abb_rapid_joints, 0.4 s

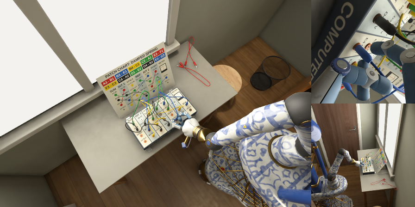R joints -36 35 18 123 -113 43 144, 482 321 71, 75 9 -66, 65 9 75, 28, tips 0 28 102, 17 11 146, -16 10 145. Torso joints 457. Base. Camera 324 579 995, 30 -22 -93, -58 -82 1
MoveAbsJ [-36.4,34.8,17.8,122.8,-112.9,43.5,144.2], vmax, fine, tool0;
g_MoveTo 28.4;
Set_thumb [0.0,28.1,102.1];
Set_index [16.7,10.7,146.2];
Set_middle [-16.1,9.5,144.9];
Set_torso [457.5];
Set_base [0.0,0.0,0.0];

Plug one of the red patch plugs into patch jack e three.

MoveAbsJ [-36.6,34.6,17.9,122.9,-112.6,43.6,144.1], vmax, fine, tool0;
g_MoveTo 26.3;
Set_thumb [0.0,28.5,101.8];
Set_index [14.9,8.9,146.5];
Set_middle [-14.8,8.9,146.8];
